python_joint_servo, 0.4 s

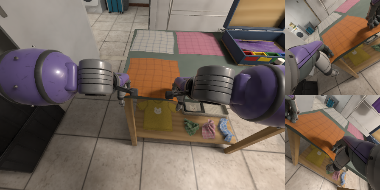R joints 104 47 -85 131 37 -85 80, 472 -100 15, 0 0 -100, 100 6 0, 57, tips 15 11 124, 21 84 126, 4 82 125, -13 83 122. L joints 110 48 -91 131 39 -82 84, 472 101 15, 0 -1 -100, -100 5 0, 57, tips 15 -11 125, 21 -83 126, 4 -83 125, -13 -83 122. Torso joints 320. Base. Head 5 52. Camera 190 7 393, 61 5 -79, 9 -100 0
right.servo_j([1.814, 0.828, -1.477, 2.287, 0.654, -1.484, 1.405])
right.gripper.move(0.057)
right.move_thumb(0.015, 0.011, 0.124)
right.move_index(0.021, 0.084, 0.126)
right.move_middle(0.004, 0.082, 0.125)
right.move_ring(-0.013, 0.083, 0.122)
left.servo_j([1.917, 0.838, -1.592, 2.290, 0.674, -1.436, 1.474])
left.gripper.move(0.057)
left.move_thumb(0.015, -0.011, 0.125)
left.move_index(0.021, -0.083, 0.126)
left.move_middle(0.004, -0.083, 0.125)
left.move_ring(-0.013, -0.083, 0.122)
torso.move(0.320)
base.move(0.000, 0.000, 0.000)
head.move(0.088, 0.907)

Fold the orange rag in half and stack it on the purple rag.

right.servo_j([1.806, 0.836, -1.479, 2.314, 0.648, -1.498, 1.419])
right.gripper.move(0.056)
right.move_index(0.021, 0.082, 0.126)
right.move_middle(0.004, 0.080, 0.125)
right.move_ring(-0.012, 0.083, 0.122)
left.servo_j([1.911, 0.844, -1.592, 2.316, 0.669, -1.450, 1.486])
left.move_index(0.021, -0.082, 0.126)
left.move_middle(0.004, -0.083, 0.126)
left.move_ring(-0.013, -0.084, 0.122)
head.move(0.089, 0.907)
